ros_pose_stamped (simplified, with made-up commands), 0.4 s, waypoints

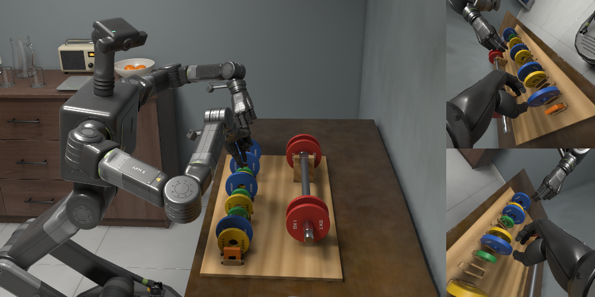R 462 32 158, 35 1 -94, -1 100 0, 21, tips 15 29 124, 23 65 126, 6 64 125, -10 40 66, -21 39 60. L 458 300 153, 34 1 -94, -2 100 0, 21, tips 15 -29 124, 24 -64 125, 7 -65 126, -10 -40 66, -21 -40 59. Base. Camera 615 -1563 951, -12 90 -42, 99 12 -3
right_pose: {position: {x: 0.4619, y: 0.0318, z: 0.1578}, orientation: {x: -0.005, y: 0.984, z: 0.003, w: 0.177}}
right_gripper: {position: 0.0206}
right_thumb: {thumb_x: 0.0151, thumb_y: 0.0290, thumb_z: 0.1244}
right_index: {index_x: 0.0235, index_y: 0.0648, index_z: 0.1258}
right_middle: {middle_x: 0.0061, middle_y: 0.0643, middle_z: 0.1252}
right_ring: {ring_x: -0.0098, ring_y: 0.0404, ring_z: 0.0658}
right_little: {little_x: -0.0211, little_y: 0.0388, little_z: 0.0599}
left_pose: {position: {x: 0.4580, y: 0.3004, z: 0.1533}, orientation: {x: -0.009, y: 0.985, z: 0.001, w: 0.173}}
left_gripper: {position: 0.0205}
left_thumb: {thumb_x: 0.0147, thumb_y: -0.0288, thumb_z: 0.1240}
left_index: {index_x: 0.0239, index_y: -0.0641, index_z: 0.1252}
left_middle: {middle_x: 0.0065, middle_y: -0.0646, middle_z: 0.1256}
left_ring: {ring_x: -0.0096, ring_y: -0.0403, ring_z: 0.0656}
left_little: {little_x: -0.0211, little_y: -0.0396, little_z: 0.0595}
base: {forward: 0.0000, left: 0.0000, turn_left: 0.000}

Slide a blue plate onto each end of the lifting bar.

right_pose: {position: {x: 0.4595, y: 0.0346, z: 0.1460}, orientation: {x: -0.010, y: 0.984, z: 0.009, w: 0.175}}
right_gripper: {position: 0.0204}
right_thumb: {thumb_x: 0.0152, thumb_y: 0.0290, thumb_z: 0.1248}
right_index: {index_x: 0.0237, index_y: 0.0656, index_z: 0.1256}
right_middle: {middle_x: 0.0061, middle_y: 0.0642, middle_z: 0.1252}
right_ring: {ring_x: -0.0099, ring_y: 0.0402, ring_z: 0.0653}
right_little: {little_x: -0.0209, little_y: 0.0387, little_z: 0.0599}
left_pose: {position: {x: 0.4571, y: 0.3006, z: 0.1449}, orientation: {x: -0.009, y: 0.985, z: 0.001, w: 0.172}}
left_gripper: {position: 0.0217}
left_thumb: {thumb_x: 0.0148, thumb_y: -0.0289, thumb_z: 0.1240}
left_index: {index_x: 0.0239, index_y: -0.0648, index_z: 0.1253}
left_middle: {middle_x: 0.0065, middle_y: -0.0649, middle_z: 0.1257}
left_ring: {ring_x: -0.0097, ring_y: -0.0401, ring_z: 0.0655}
left_little: {little_x: -0.0209, little_y: -0.0396, little_z: 0.0595}
base: {forward: 0.0001, left: -0.0001, turn_left: 0.000}
